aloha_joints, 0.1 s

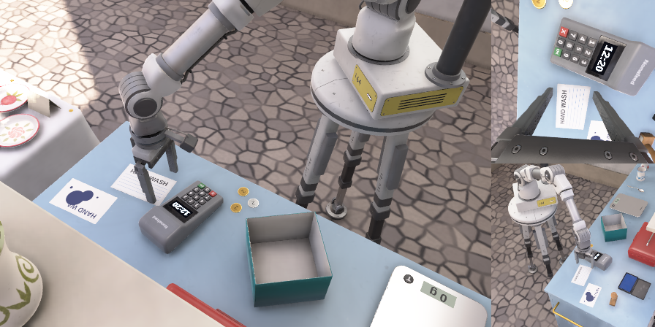R joints -30 58 -17 71 18 54 47, 591 214 888, 0 0 -100, 61 79 0, 80. Torso joints 331. Camera 540 786 1593, -15 -63 -76, -97 23 0
[-0.529, 1.019, -0.305, 1.236, 0.320, 0.936, 0.825, 1.00, 0.331]

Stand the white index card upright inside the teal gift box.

[-0.525, 1.036, -0.302, 1.227, 0.322, 0.928, 0.823, 1.00, 0.331]
